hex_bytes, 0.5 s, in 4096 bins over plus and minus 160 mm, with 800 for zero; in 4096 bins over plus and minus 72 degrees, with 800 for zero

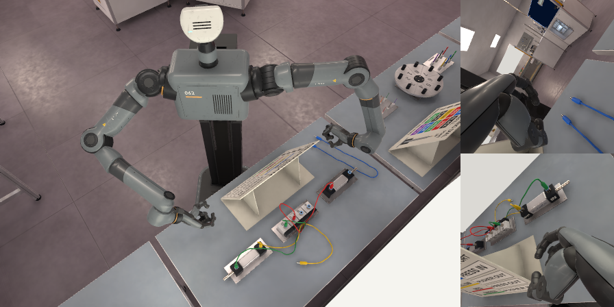R -125 1168 477, 67 27 69, 36 69 -63, 12, tips 17 27 108, 26 66 109, 6 44 75, -13 40 66. L 409 1207 838, -49 86 13, 43 37 -82, 13, tips 17 -26 108, 26 -67 109, 6 -44 75, -13 -40 66. Base. Camera 1314, -3 84 54, 100 4 0

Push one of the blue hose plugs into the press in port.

800800800800800800DFF8008008008008008008008008008008008009806309BA904700AD4DC3800800800800800800800800800800800800800800800
